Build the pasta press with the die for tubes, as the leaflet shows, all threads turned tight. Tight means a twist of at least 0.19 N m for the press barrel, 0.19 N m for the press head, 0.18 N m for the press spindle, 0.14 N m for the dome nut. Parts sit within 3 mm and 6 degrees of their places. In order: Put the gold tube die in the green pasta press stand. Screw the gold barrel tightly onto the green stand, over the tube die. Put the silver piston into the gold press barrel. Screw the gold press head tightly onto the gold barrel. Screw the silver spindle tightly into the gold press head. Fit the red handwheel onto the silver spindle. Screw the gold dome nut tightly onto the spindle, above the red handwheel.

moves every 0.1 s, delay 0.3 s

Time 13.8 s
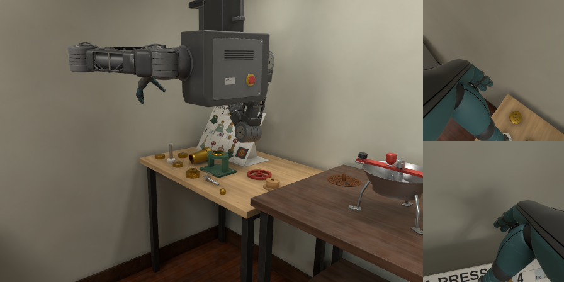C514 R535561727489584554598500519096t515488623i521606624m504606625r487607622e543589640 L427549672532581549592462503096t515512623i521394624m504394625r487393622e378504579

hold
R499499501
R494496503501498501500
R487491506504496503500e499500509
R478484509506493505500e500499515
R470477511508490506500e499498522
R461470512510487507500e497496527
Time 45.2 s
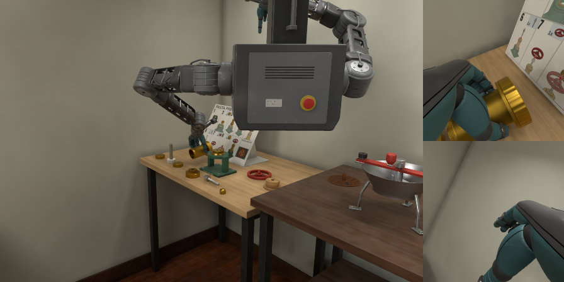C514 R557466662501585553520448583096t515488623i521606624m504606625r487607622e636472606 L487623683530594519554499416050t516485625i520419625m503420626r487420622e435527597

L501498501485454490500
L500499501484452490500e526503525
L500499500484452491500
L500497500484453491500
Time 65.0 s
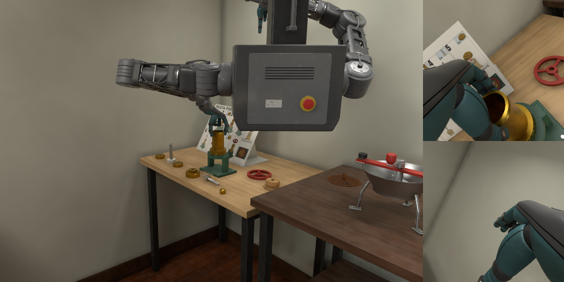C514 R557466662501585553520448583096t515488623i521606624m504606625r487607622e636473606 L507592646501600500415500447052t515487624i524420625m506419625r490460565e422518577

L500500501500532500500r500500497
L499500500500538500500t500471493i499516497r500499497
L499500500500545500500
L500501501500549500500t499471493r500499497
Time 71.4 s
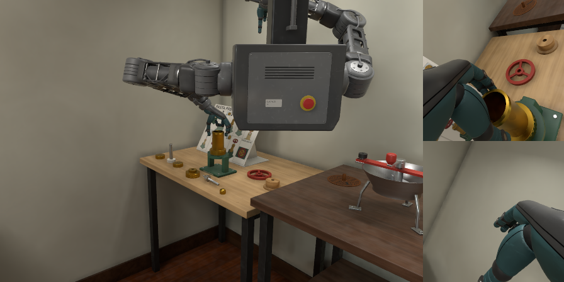C514 R557466662501585553520448583096t515488623i521606624m504606625r487607622e636472606 L507592647500600500400500490066t515494625i523413626m507413626r490460566e426516584

L501499500500492499500
hold
Lt500497500i500503500m500504500
Lt500489500i500511500m500511500
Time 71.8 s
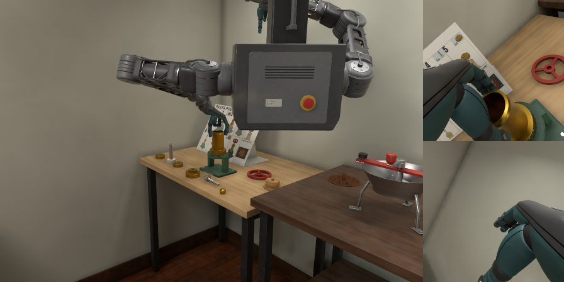C514 R557466662501585553520448583096t515488623i521606624m504606625r487607622e636472606 L507592646500600500414500449066t515494625i523413626m507413626r490460566e423514578

Lm500511500
Lt500491500i500505500m500505500
Lt500498499
Lt501487498i499506499m500506498r500499498
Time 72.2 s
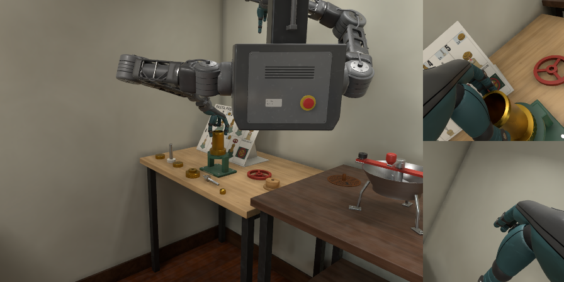C514 R557466662501585553520448583096t515488623i521606624m504606625r487607622e636472606 L507592646501600500415500447059t515491625i523416626m506417626r490460566e423514578

Lt502476496i499512498m499512497r500500497
Lt502472495i499514498m499514496
Lt502470494i499516498m499516496r500500497
L499500500500510501500m500516496r500500497
L499501500500523501500
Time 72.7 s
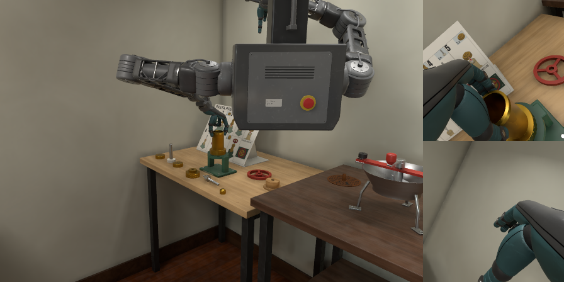C514 R557466662501585553520448583096t515488623i521606624m504606625r487607622e636472606 L507592646500600500415500448051t515487624i523421625m506421625r490459565e423514578

L499501500500531500500i499517497r500500497
L499501500500536500500
L499501500500541500500
L499501500500546500500r500499497
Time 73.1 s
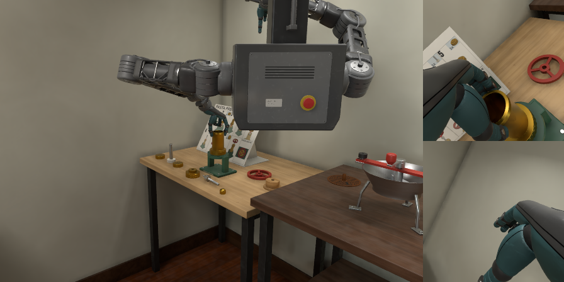C514 R557466662501585553520448583096t515488623i521606624m504606625r487607622e636472606 L507592646500600500408500462050t515486624i524421626m506421625r490460561e424515580

L499501500500551500500
L499501500500554501500
L499501500500555501500i498516497r500499499
L499501500500555501500e536497534
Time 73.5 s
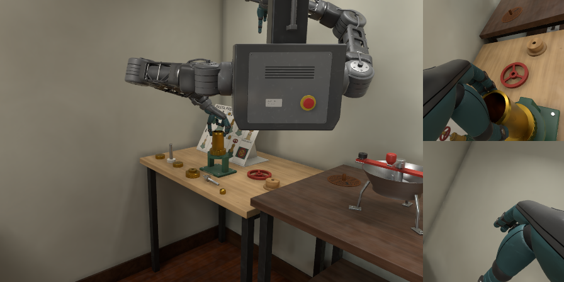C514 R557466662501585553520448583096t515488623i521606624m504606625r487607622e636472606 L507592647501600500402501521050t515486624i524421626m506421625r490459559e430517590

L499501500500555501500
L499500500500555501500
L499501500501555501500
L499501501501555500500
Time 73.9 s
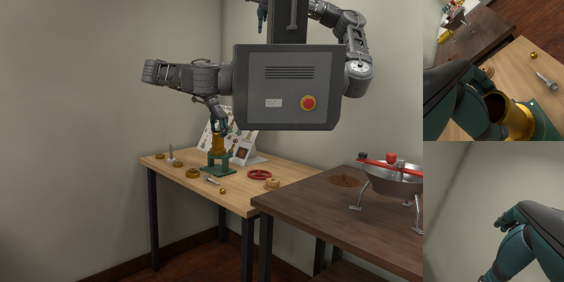C514 R557466662501585553520448583096t515488623i521606624m504606625r487607622e636473606 L508592646501600500448501585050t515486624i524421625m506422625r490458556e443518605

L499500501500555500500e520490511
L500500501500554501500
L500500501501554501500t503472494m500515496r500499499e511482504
L500500500501555500500
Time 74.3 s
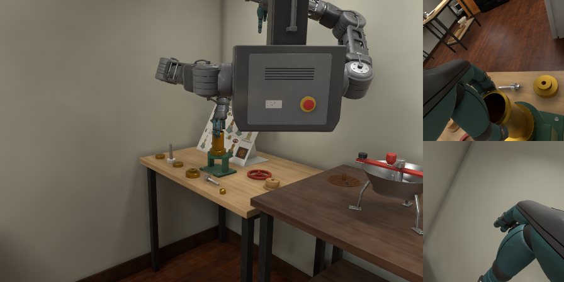C514 R557466662501585553520448583096t515488623i521606624m504606625r487607622e636473606 L507592646501600500527500596050t514486624i524421625m506422625r490458556e456517614

L500500501500555500500
L500500501500554500500e491484493
L500500502501555500500
L500501502501550500500t497472494i499515498m501513497
